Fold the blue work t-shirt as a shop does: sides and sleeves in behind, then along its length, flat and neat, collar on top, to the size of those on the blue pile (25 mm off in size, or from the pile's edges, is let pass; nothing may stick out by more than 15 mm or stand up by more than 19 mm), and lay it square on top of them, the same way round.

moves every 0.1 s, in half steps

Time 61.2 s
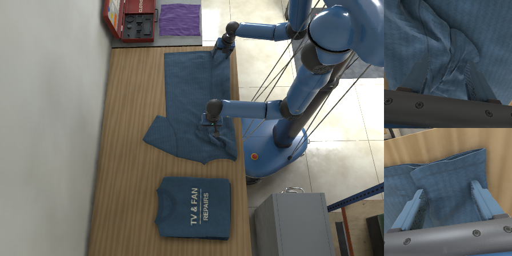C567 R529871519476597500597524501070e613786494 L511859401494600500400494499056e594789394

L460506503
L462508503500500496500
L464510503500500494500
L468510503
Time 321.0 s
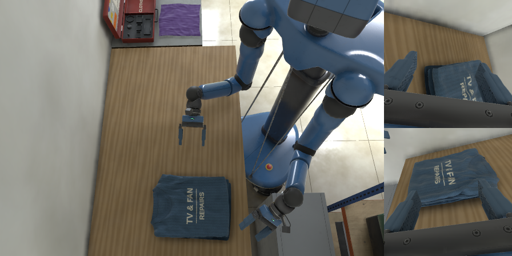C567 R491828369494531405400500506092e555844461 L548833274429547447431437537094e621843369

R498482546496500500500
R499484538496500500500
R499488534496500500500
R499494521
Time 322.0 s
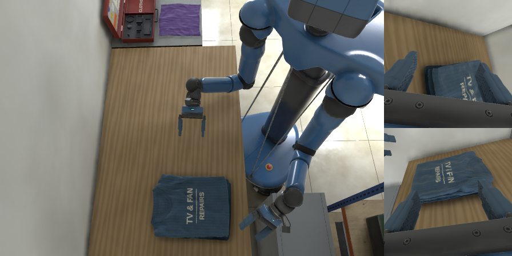C567 R490825377494528404400500506092e559844462 L548833274429547447431438537094e621843369

hold
hold
R500504500 L500504500
R500518500e500518500 L500516500e499518498
R500532500e497536499 L500532500e498536496
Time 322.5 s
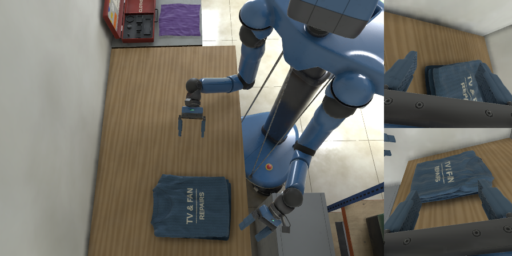C567 R490826377494528404400500506092e559845463 L548834274429547447431438537094e621844369

R500538500e497544499 L500538500e498542496
R500532500e497536499 L500532500e498534496
R500518500e500520500 L500518500e499520498
hold
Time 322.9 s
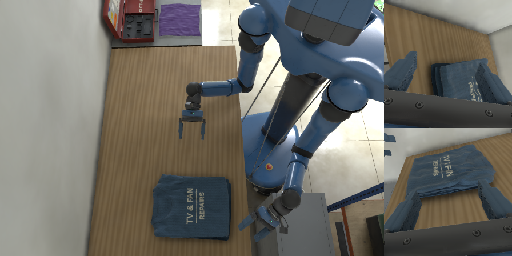C567 R490833377494528404400500506092e559853462 L548842274429547447431438537094e621852369

R501500502
hold
hold
L498502501502500499497
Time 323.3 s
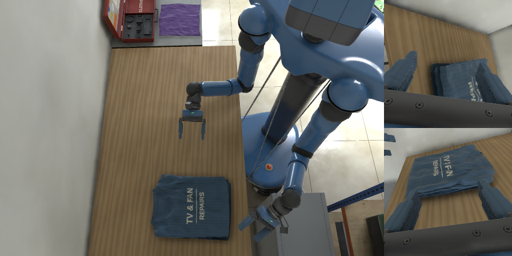C567 R490833377494528404400500506092e559853462 L548841274429547447431438537094e621852369

L486500503498502496500
L471500505495504494493
L461500506492502493500
L454500507492502493488
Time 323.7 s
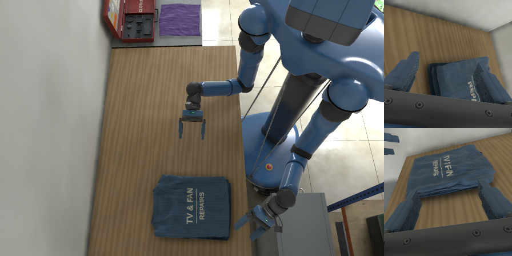C567 R490833377494528404400500506092e559853462 L543842275430548447429441540087e619851367

L453500508491504491500
L451500509488504490495
L446500509488504488500
L442500509489504487494
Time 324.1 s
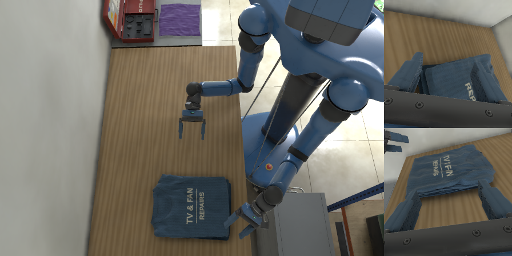C567 R490834377494528404400500506092e559853462 L531842277433549445426451546077e615850365

L439500508489504487500
L436502507488506488494
L434500506488506488500
L433500504487506487494
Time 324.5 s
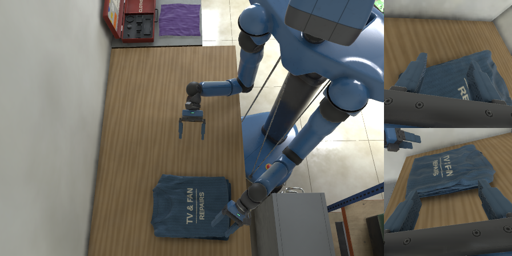C567 R490834377494528404400500506092e559853462 L519842278435550443424461552065e607848362

L431502505487506487500
L428502504487506487493
L428502502488506488500
L427502501488506490492
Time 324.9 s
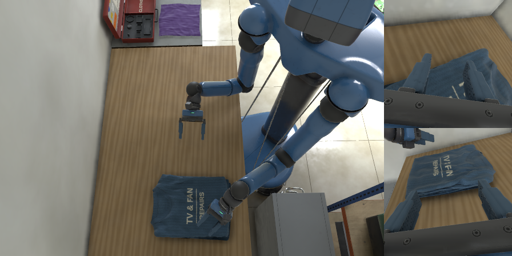C567 R490834377494528404400500506092e559853462 L501843279438550440423476560052e597844358

L426504499491504491500
L426504499492504493492
L424508500492506493500
L424510500492506493493
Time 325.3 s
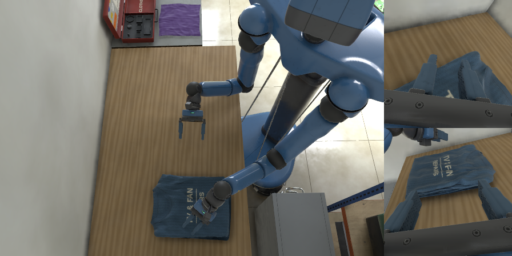C567 R490834377494528404400500506092e559853462 L484844279439550439424486564036e585838355

L427510501492506493500
L430512499492506493493
L435514499494506492500
L439516499494506492495
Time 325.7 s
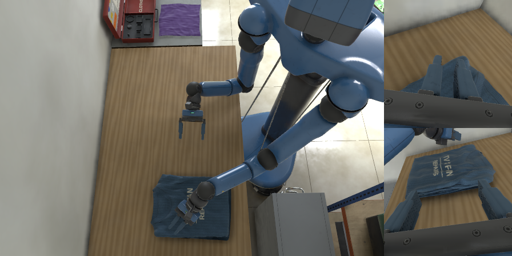C567 R490834377494528404400500506092e559853462 L468847279439551439427494568022e574829352

L445516498493504495500
L451518500494504496497
L457526499
L463536498
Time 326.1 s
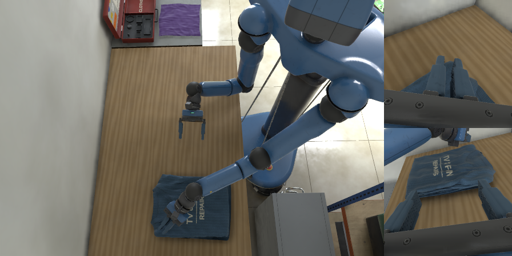C567 R490834377494528404400500506092e559853462 L457852278439550438428499570014e564820350

L478540500
L492540502
L501540502
L503534501
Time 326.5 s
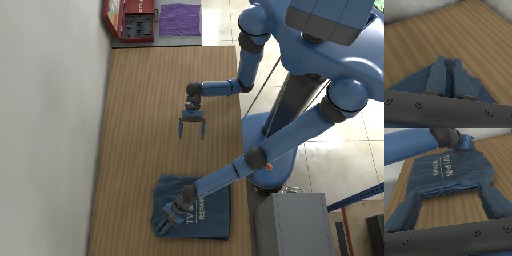C567 R490834377494528404400500506092e559853462 L454861278439550438428499570014e560814348

L504524503
L504510504
L508504507
L508502507
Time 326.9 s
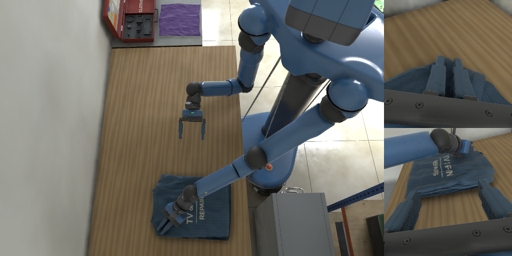C567 R490834377494528404400500506092e559853462 L455864279439550438429499570014e560815349

hold
L503502501
hold
hold
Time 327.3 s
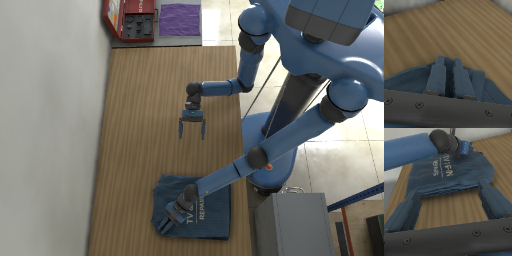C567 R490834377494528404400500506092e559853462 L455864280439550438429499570014e561816349

hold
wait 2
L500484500
L500466500
L500456500
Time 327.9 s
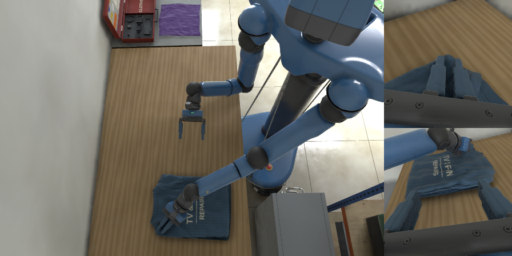C567 R490834377494528404400500506092e559853462 L455861280439550438428499570014e562818350

L500452500500500500510
L504456500501500502500
L513462500504498503522
L531466500504496504500
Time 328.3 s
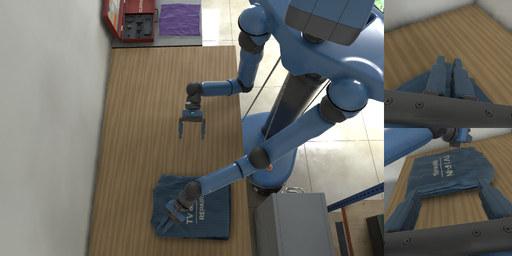C567 R490834377494528404400500506092e559853462 L458851280439550439428497569018e565821350

L547466501504496507536
L563470500504498507500
L573470499504498504523
L575474499504496504500
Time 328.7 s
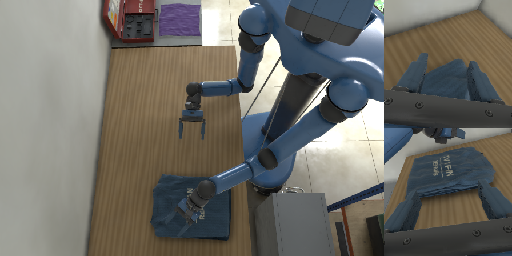C567 R490834377494528404400500506092e559853462 L470845280438550439427492568063e575831353

L573474499504496507510
L569476499506496508500
L562478498507494510509
L556480497507494510500
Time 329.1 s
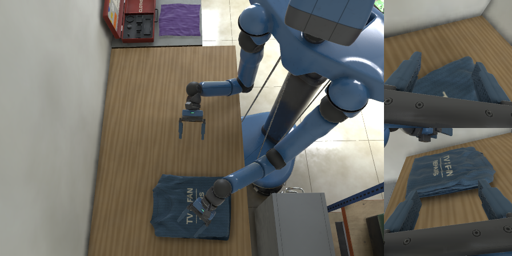C567 R490834377494528404400500506092e559853462 L487839280437548439425484564082e586839355

L555482498508496507507
L550484498508496507500
L546486498506496508505
L541488498505496506500
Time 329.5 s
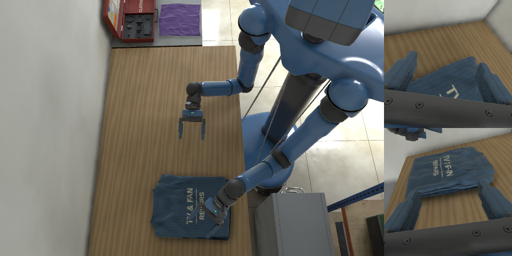C567 R490834377494528404400500506092e559853462 L498835279436548440425476561094e593842356

L532492497504498504500
L517496498502500504500
hold
hold
L500498500
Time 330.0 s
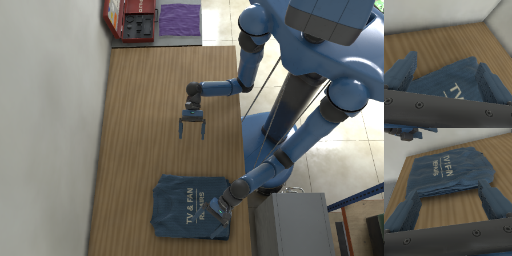C567 R490834377494528404400500506092e559853462 L501835279435547441425473561094e596844357

L503498501
L515498499504498503500
L530498497507496505500
L542498495508496507500
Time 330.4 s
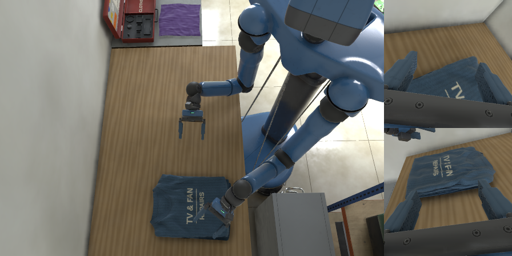C567 R490834377494528404400500506092e559853462 L503835279435548441425471559094e598845357

L551498495509496509500
L555498495511496508500
L558496496512496510500
L562496494512496510500
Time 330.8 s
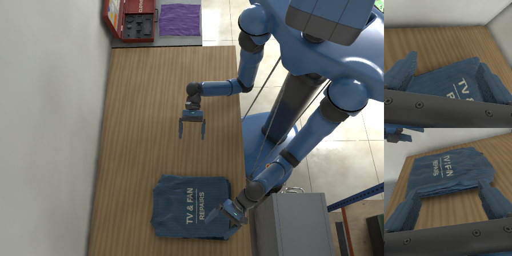C567 R490834377494528404400500506092e559853462 L516834278433548443425460554094e605847359

L565498492512496510500
L565496492512494512500
L564496495514494511500
L563498496513496509500
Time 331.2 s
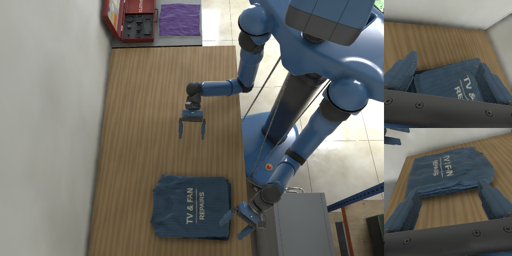C567 R490834377494528404400500506092e559853462 L529833277432547444427451547094e612849361

L560498495512496510500
L555498493510496511500
L550496493509496509500
L545498496510496506500
